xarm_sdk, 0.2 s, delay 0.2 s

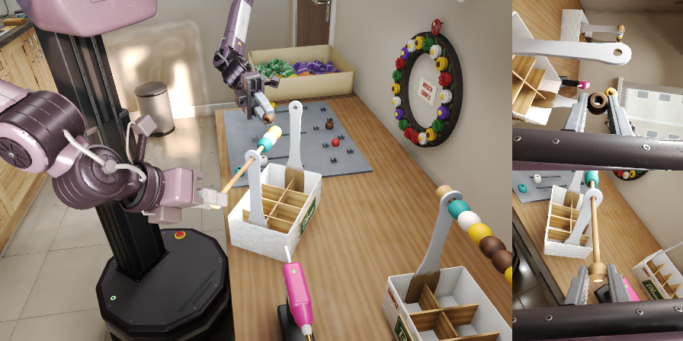R 552 -254 270, 24 74 -63, 88 10 46, 23. L 459 82 252, 80 -57 -17, 13 -12 98, 26. Base. Camera 874 -604 656, -46 68 -57, 85 53 -5
right.set_servo_cartesian([551.6, -253.8, 270.4, 143.9, -39.1, 121.4])
right.set_gripper_position(181)
left.set_servo_cartesian([459.0, 82.1, 251.6, 100.0, -1.1, 54.6])
left.set_gripper_position(199)
base.move(0.0, 0.0, 0.0)

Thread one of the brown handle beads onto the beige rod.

right.set_servo_cartesian([551.8, -254.1, 270.5, 143.8, -39.2, 121.4])
right.set_gripper_position(103)
left.set_servo_cartesian([482.0, 38.3, 272.9, 97.3, 6.9, 53.6])
left.set_gripper_position(174)
